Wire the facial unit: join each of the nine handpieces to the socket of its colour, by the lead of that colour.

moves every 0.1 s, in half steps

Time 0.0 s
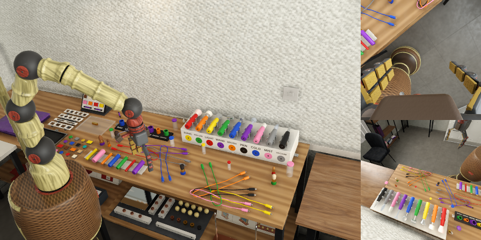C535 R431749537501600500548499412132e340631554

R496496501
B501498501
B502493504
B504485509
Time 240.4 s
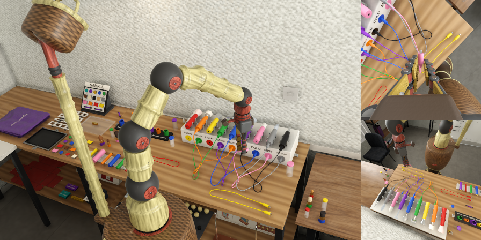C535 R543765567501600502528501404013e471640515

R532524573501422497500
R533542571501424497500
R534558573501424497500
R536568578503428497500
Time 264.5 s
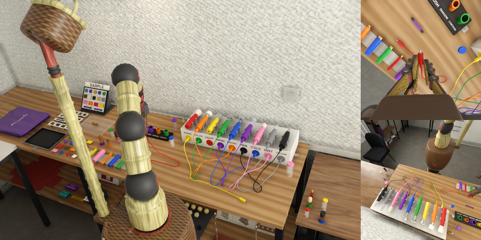C535 R420787647500600501595500530012e428657560

R607494461499578498500
R611500466500576500500
R620506478500572500500
R626510493499564498500
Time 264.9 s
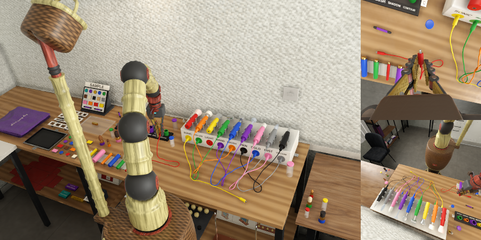C535 R443788640499600501597501475012e438655556

R620516516499544498500
R605520539501522497500
R585522549501508497500
R563518549
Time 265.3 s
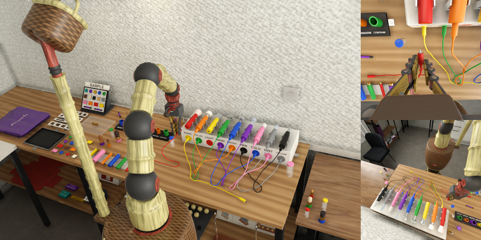C535 R466792646500600500589501454012e449661563

R540514538
R523510526
R509504514502498499500
hold
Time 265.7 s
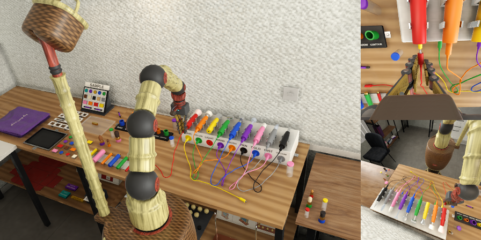C535 R472795653500600501589500454012e452666568

hold
hold
hold
hold
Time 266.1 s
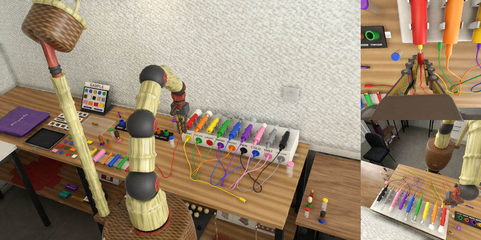C535 R472795653500600501589500455012e452666568

R501496502
R503496507
R505496509
R505498507
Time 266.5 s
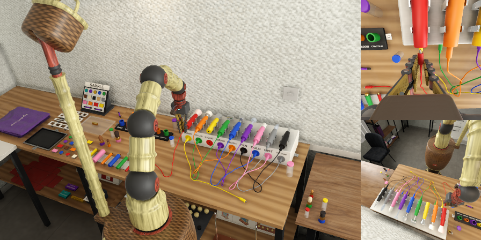C535 R473795655500600501589500455012e452667569

R505496507
R505494507
R507494506502500499500
R507494506
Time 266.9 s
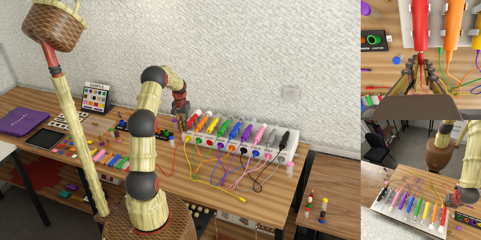C535 R473795656500600501589500455012e453668570

R508494510504500499500
R509492514
R508490514
R509490518506500498500
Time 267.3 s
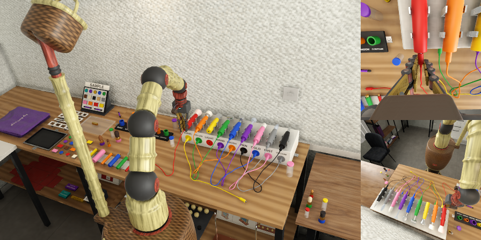C535 R474795657500600500589500455012e453669571

R510490520
R512488519507500497500
R510488520
hold
